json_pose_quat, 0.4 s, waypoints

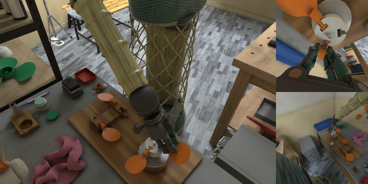R 690 382 128, -10 41 -91, -96 -27 -1, 23. Base. Camera 1075 487 775, -61 -37 -70, -50 86 -1
{"arm": {"position": [0.690, 0.382, 0.128], "rotation": [0.136, -0.779, 0.589, 0.168], "gripper": 0.023}, "base": [0.000, 0.000, 0.000]}

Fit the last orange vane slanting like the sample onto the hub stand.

{"arm": {"position": [0.678, 0.352, 0.166], "rotation": [0.114, -0.839, 0.501, 0.181]}}
